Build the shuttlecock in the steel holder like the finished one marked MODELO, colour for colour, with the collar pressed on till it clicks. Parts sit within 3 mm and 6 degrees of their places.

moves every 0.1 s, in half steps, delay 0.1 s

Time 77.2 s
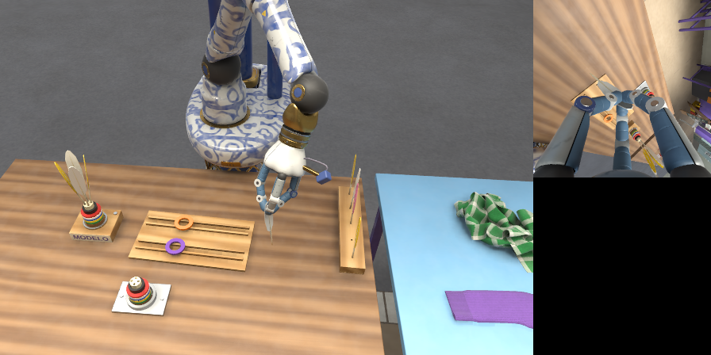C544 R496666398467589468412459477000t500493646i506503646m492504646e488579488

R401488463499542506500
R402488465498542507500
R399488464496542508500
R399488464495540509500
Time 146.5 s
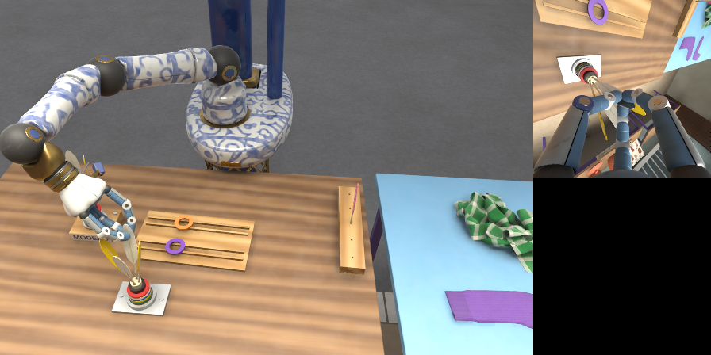C544 R426671387560579484567440456004t500491646i508504646m491507646e401632477

Rt500490500i510507500m491504500
hold
Rt500494501
Rt500497501i503502501
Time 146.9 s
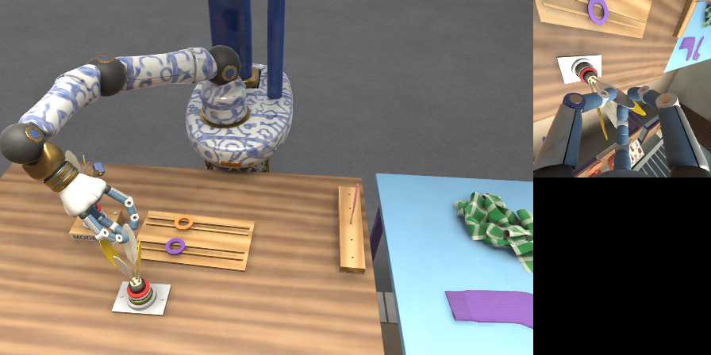C544 R426671387560579484567440456022t500481646i516509646m483510646e401632477

hold
R501496502
R501478504
R498460507
R499450508
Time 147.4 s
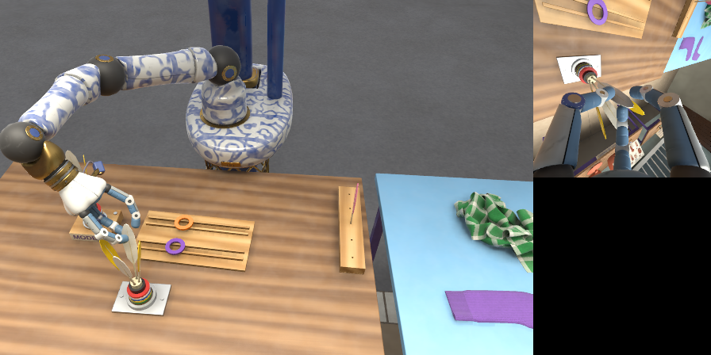C544 R427669388560579484567440456026t500479647i519510647m482511646e401631477

R499454508
R499470506
hold
hold
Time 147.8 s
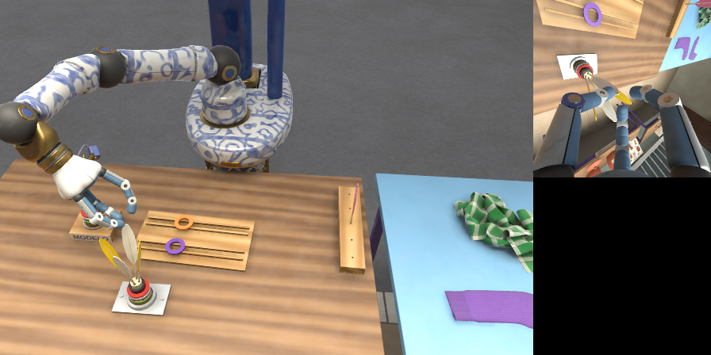C544 R426660389559579484567440456026t500479647i519510647m482511646e403626478

hold
R512486506t500494500i504503500m495502500
R525472509502504503500t500489500i509506500m490505500
R533474513505514514500t500484500i514508500m486508500
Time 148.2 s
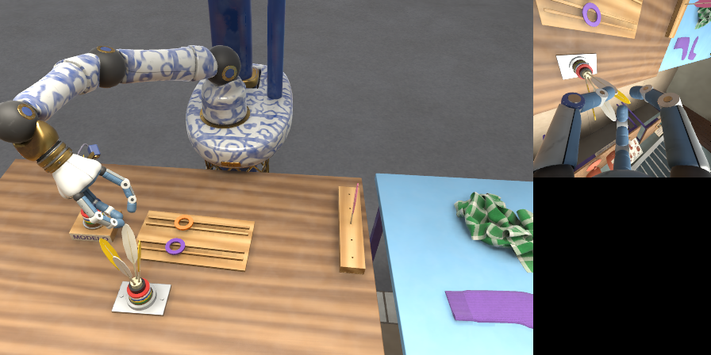C544 R428658390560579484567440456031t500476647i520512647m480512646e403624479

R535486513507524525500t500482500i516509500m484509500
R535494513509532531500t500483500i516509500m484509500e507440535
R533498513507534532500
R529502511505536532500
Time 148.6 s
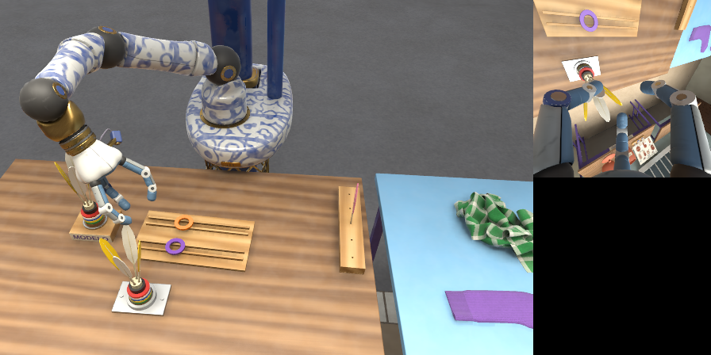C544 R434656392544588480568453443066t500458647i535520647m465520647e403615484

R529502511503536533500
R530502512502536532500t500499500m499501500
R529502511499536531500
R529502511495538529500
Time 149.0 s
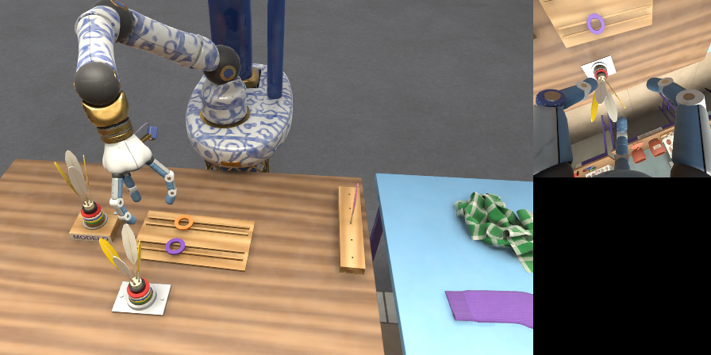C544 R440657394513596474558472423080t500452647i541524647m459524646e413597490

R530502510492538529500
R531504511489536529500e566448504
R531504511489536529500
R529504511488534527500
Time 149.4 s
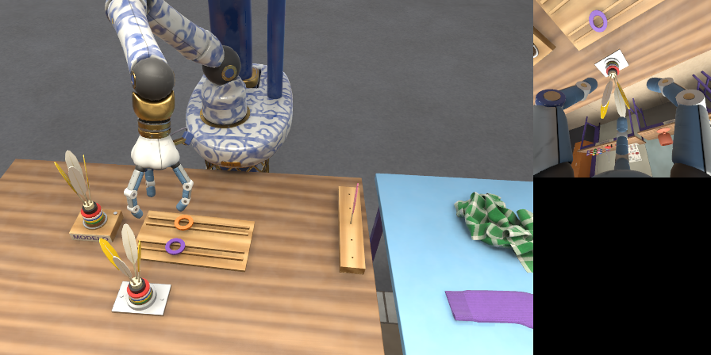C544 R444658396489595470543477413080t500452647i541524647m459524646e424588491

R529504511486530524500
R529504511489522519500
R526504510493516511500
R515502506496508505500
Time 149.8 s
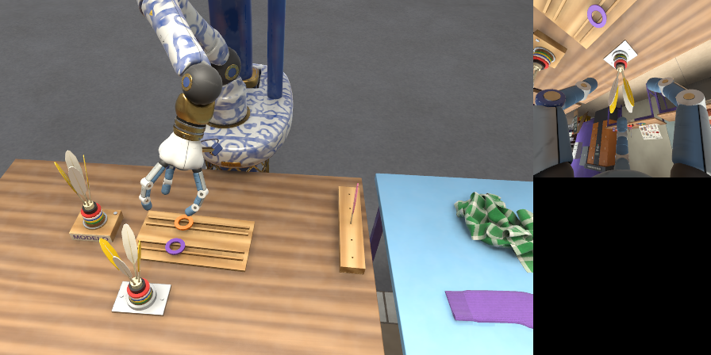C544 R450659398466588467528476407080t500452647i541524647m459524646e437581490

hold
hold
hold
R492494486499506498500t500503500i498499500m502499500
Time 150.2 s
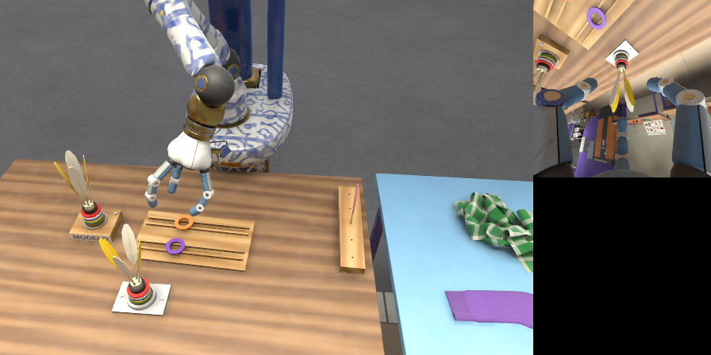C544 R451659399463587467525475407080t500452647i541524647m459524646e439580489

R485490474496516495500t500509500i493496500m507496500
R481488469491528492500t500512500i490494500m510494500
R482488471487538490500t500512500i490494500m510494500
R483488475486546488500t500512500i489494500m510494500e502514476
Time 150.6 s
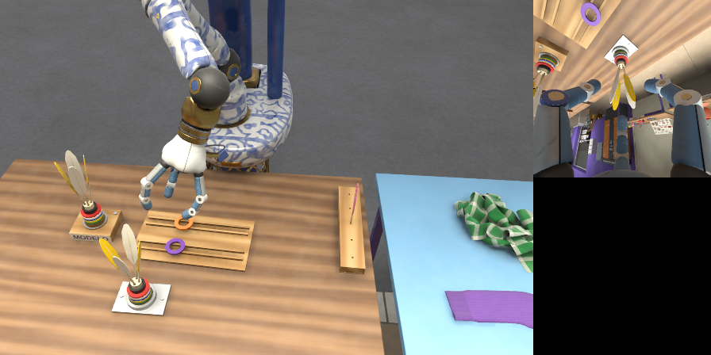C544 R449658395462587468514472405067t500460647i536521647m464521647e439582486

R484492477483548488500t500513500i489494500m510494500e502516476
R484494477483548488500t500513500i489494500m510494500
R484492477483548488500t500506500i490494500m510494500
R486492475483548491500t500505500i495497500m505498500
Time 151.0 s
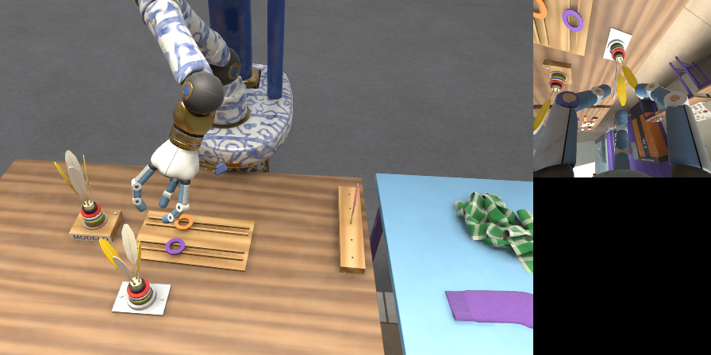C544 R445656390460587472480462410039t500475647i524514647m475514647e440585481

R486494475483548491500i496498500m505498500
R486494478483548491500t500504499i496498499m503498499
R486494478481546492500t500507497i492495496m508495496
R484496477481546492500t500500499i500499500m501499500
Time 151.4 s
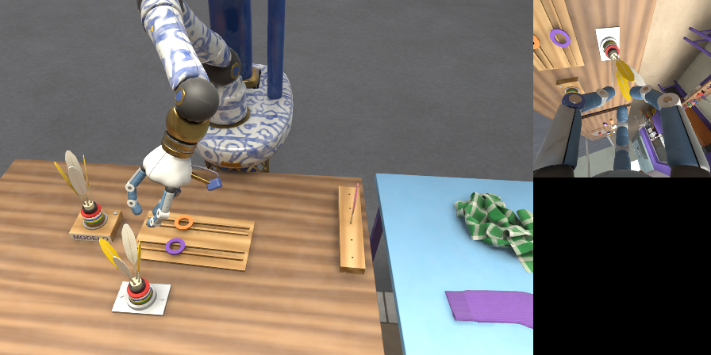C544 R442654385457587477447455428026t500480647i518511647m482511647e443588476

R484498477481548492500t500498501e506520472
R484498477481548492500e506522472
R486498475479548493500e509522473
R486500475481548495500
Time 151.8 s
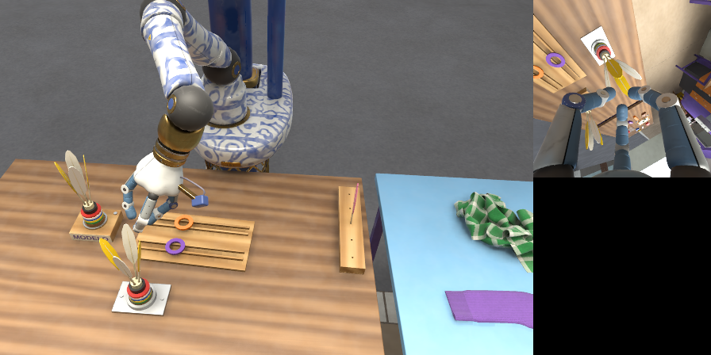C544 R439654380455587481424451457023t500480647i517509647m483510646e445592471

R484502477481546495500
R484504477479546496500
R486504478478548497500
R487506477478548497500
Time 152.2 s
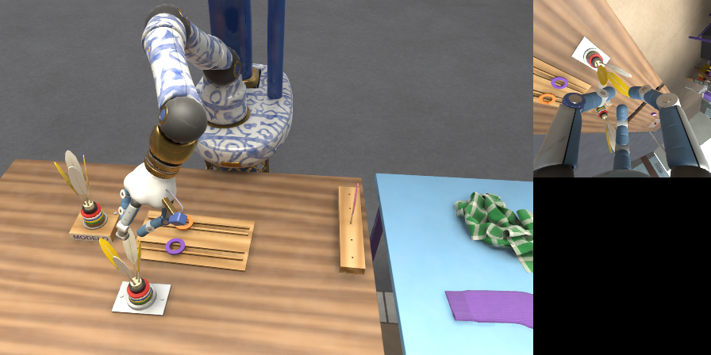C544 R435654375452586484413451492024t500480647i517509647m483510646e448597465

R486508475479546496500
R483512475480544498500
R482514473480540498500
R482516473484530499500
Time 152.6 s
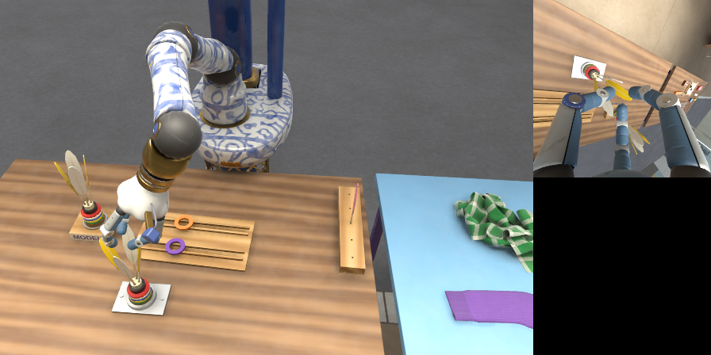C544 R432656370450586489416454529024t500480647i517509647m483510646e452604458

R482518476490518500500
R489516486496508501500
R495510494
R499504498
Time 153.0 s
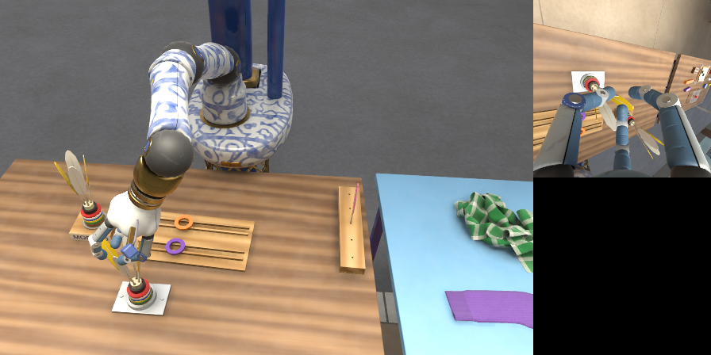C544 R429660366448585490422458545024t500480647i517509647m483510646e454611453

hold
hold
hold
R498512504
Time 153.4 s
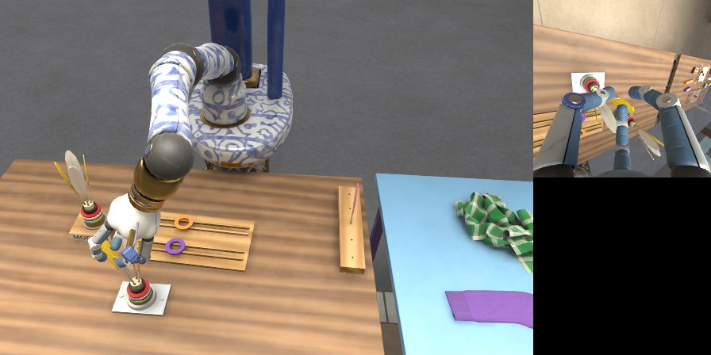C544 R429660366448585490422457545024t500480647i517509647m483510646e454612453

R496524505
R498532507
R501532507e482500503
R499530506
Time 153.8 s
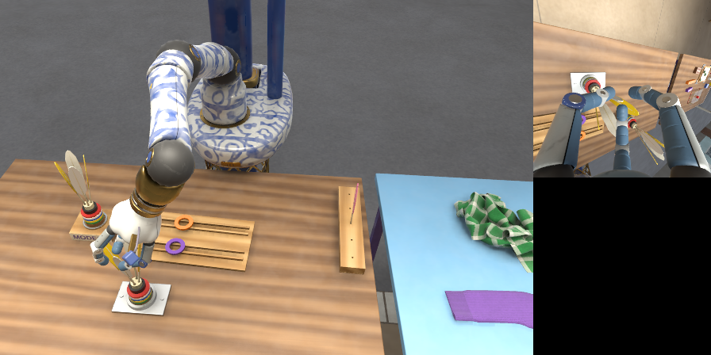C544 R428666367448585490422457545024t500480647i517509647m483510646e452611454

R498528507
R499522506
R500512503
hold
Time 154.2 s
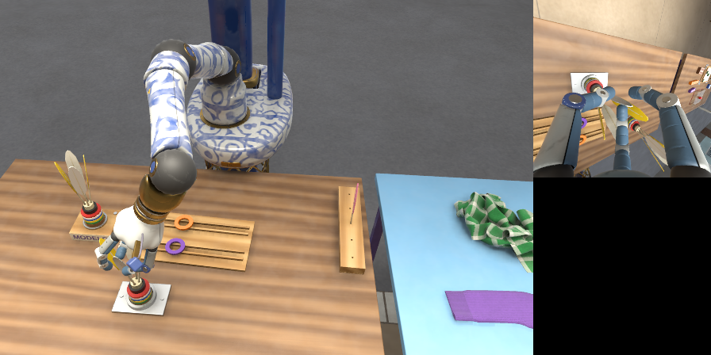C544 R428671368448585490422457545024t500480647i517509647m483510646e450611455

R500502500
hold
hold
R498498504t500503500i497499500m502499500
R498498507t500506500i495498500m504498500
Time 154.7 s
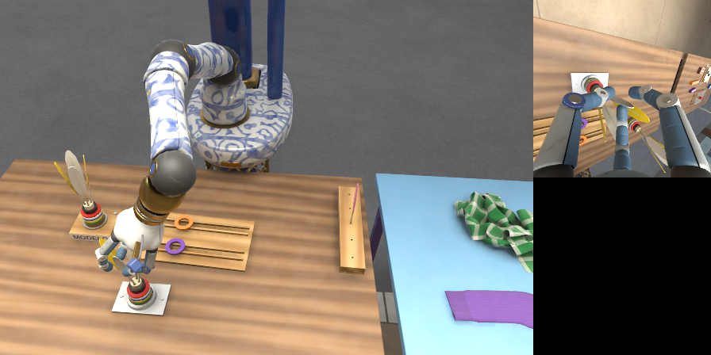C544 R428671368448585490422458545024t500480647i517509647m483510646e450611455

hold
Rt500506500i495497500m504498500
Rt500506500i495497500m504497500
Rt500506500i495497500m504497500
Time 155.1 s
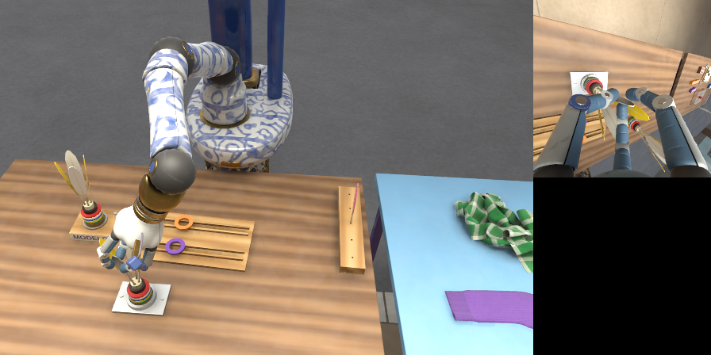C544 R428671369448585490422458545013t500487647i512507647m487508647e449610455

Rt500506500i495497500m504497500
Rt500506500i495497500m505498500
Rt500503499i496498499m501500499
Rt500503498i495497497m505497497
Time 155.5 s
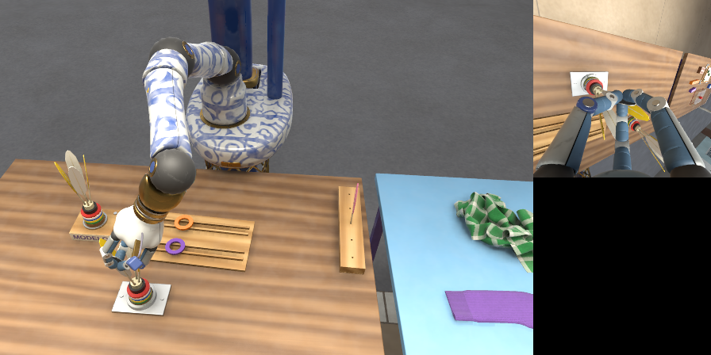C544 R428671369448585490422458545003t500493648i508504648m490506648e449610455

Rt500506495i491495493m509494494
Rt500506496
Rt500507497i491495495
Rm508495496
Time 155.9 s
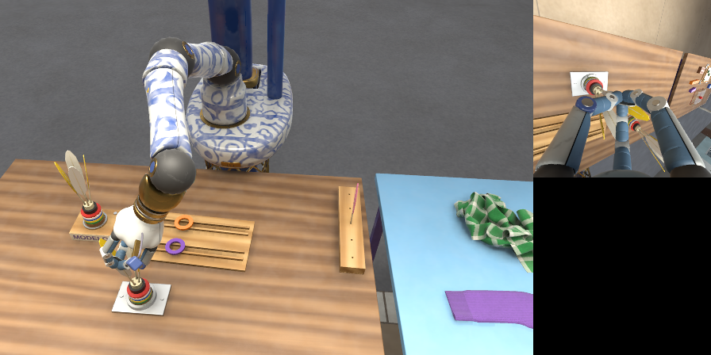C544 R428671369448585490422458545000t500493646i507503646m491505646e449610455

Rt500505498i493497497m506496497
Rt500501499i498499499m502499499
Rt500499500i500500499m499500500
Rt500498499i501501499
Rt500498499i502501499m499501499
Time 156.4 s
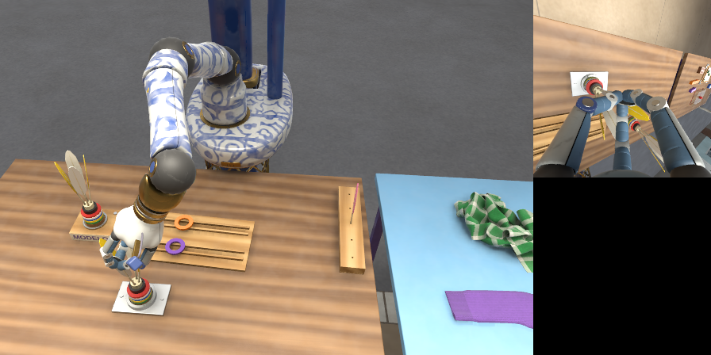C544 R428671369448585490422458545002t500493647i508504647m490506647e449610455

Rt500498499m498501499
Rt500493500i505503500m495503500
Rt500489500i509506500m490506500
Rt500490501m492504501
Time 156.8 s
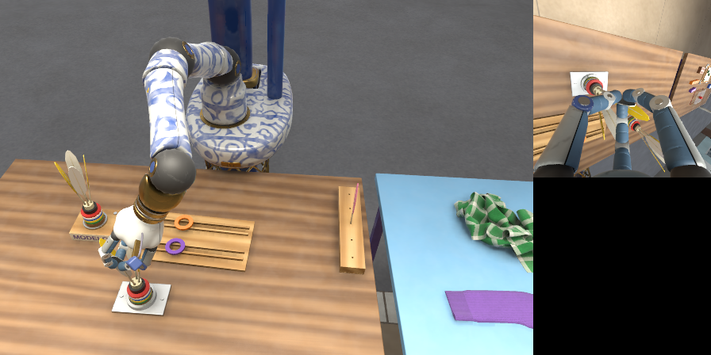C544 R428671369448585490422458545008t500489646i510505646m488507646e449610455

Ri506504501m496502501
hold
Rt500499500
hold
hold
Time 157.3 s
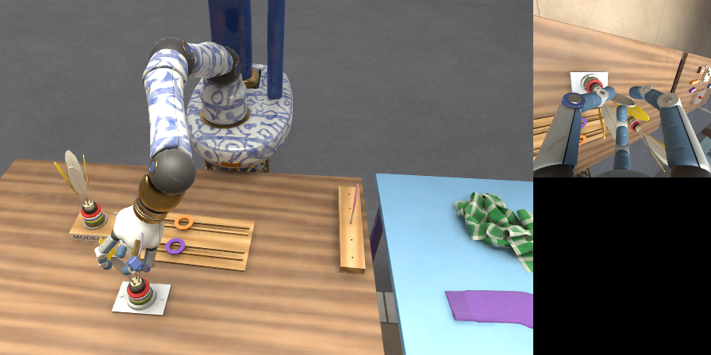C544 R428671369448585490422458545026t500479646i518510647m482510647e449610455

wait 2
R500486497
R501472494
R502466493
R501464494
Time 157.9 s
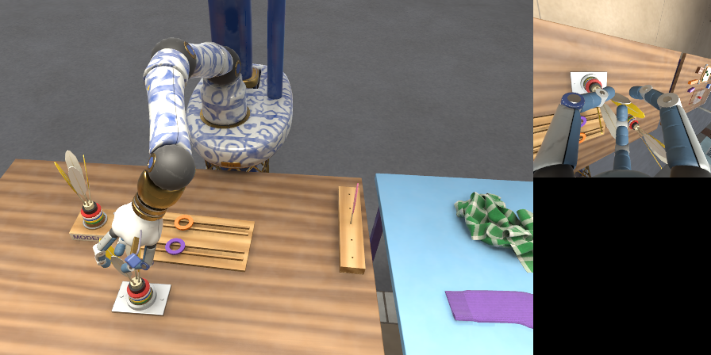C544 R428667368448585490422458545026t500479646i518510647m482510647e450610455

R504462495
R505460496502494499500
R510468503506478498500
R513480510509462498500
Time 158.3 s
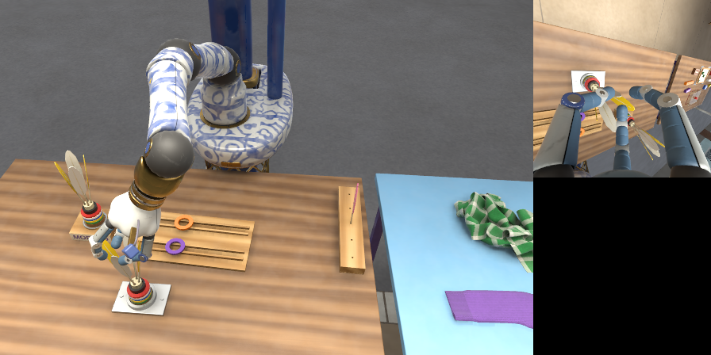C544 R429660367449585489420458542026t500479646i518510647m482510647e452610454

R514490515512452499500
R515494513512448499500e462460539
R514496515510448500500
R512496516510448500500
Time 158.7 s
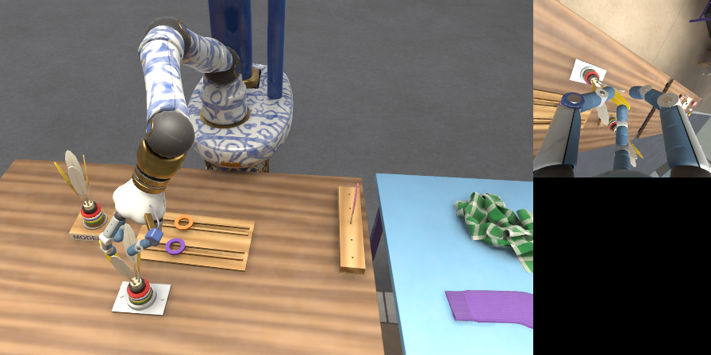C544 R432658369455587479411456509026t500479646i518510647m482510647e447601461

R512498516508448501500
R511500514507448502500
R508502517505448504500
R509502518505448506500e466478541
